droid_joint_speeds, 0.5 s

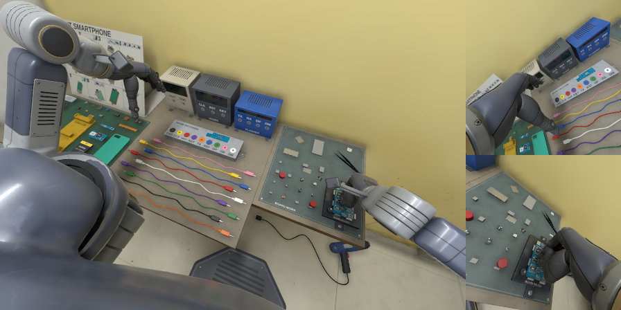R joints 66 71 -106 127 30 -78 75, 411 -198 47, 0 0 -100, 99 -11 0, 0, tips 21 44 80, 17 48 124, 6 44 75, -10 40 66, -22 39 60. L joints 85 69 -46 114 73 -102 12, 390 392 236, 0 0 -100, -100 0 0, 96, tips 15 12 123, 21 -106 124, 4 -106 125, -13 -107 122, -28 -104 102. Torso joints 524. Base. Camera 99 27 572, 52 21 -83, 37 -93 0

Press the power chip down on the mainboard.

[0.08, 0.13, 0.04, -0.06, 0.18, 0.26, -0.25, 1.00, 0.000, 0.000, 0.000, 0.000, 0.000, 0.000, 0.000, 0.000, 0.000, 0.000, 0.000, 0.000, 0.000, 0.000, 0.000, 0.00, 0.00, 0.00, 0.00, 0.00, 0.00, 0.00, 0.00, 0.000, 0.000, 0.000, 0.000, 0.000, 0.000, 0.000, 0.000, 0.000, 0.000, 0.000, 0.000, 0.000, 0.000, 0.000, -0.002, 0.000, 0.000, 0.000]
